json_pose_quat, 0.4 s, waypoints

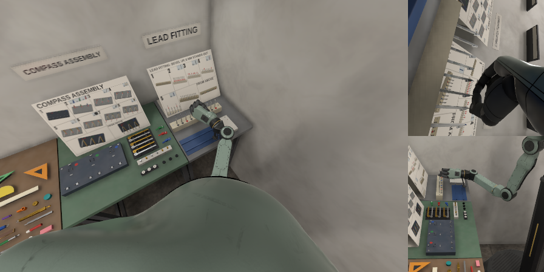R 709 205 920, 93 35 -12, -28 88 38, 0, tips 22 49 129, 26 62 130, 8 53 80, -14 50 71. Base. Head 14 56. Camera 98 17 1532, 54 14 -83, 25 -97 0
{"arm": {"position": [0.709, 0.205, 0.920], "rotation": [0.618, 0.015, 0.747, 0.244], "gripper": 0.000, "thumb": [0.022, 0.049, 0.129], "index": [0.026, 0.062, 0.130], "middle": [0.008, 0.053, 0.080], "ring": [-0.014, 0.050, 0.071]}, "base": [0.000, 0.000, 0.000], "head": [0.250, 0.980]}

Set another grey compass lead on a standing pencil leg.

{"arm": {"position": [0.707, 0.207, 0.920], "rotation": [0.618, 0.014, 0.748, 0.243], "thumb": [0.023, 0.052, 0.128], "index": [0.026, 0.059, 0.129], "middle": [0.008, 0.053, 0.081], "ring": [-0.013, 0.050, 0.072]}}
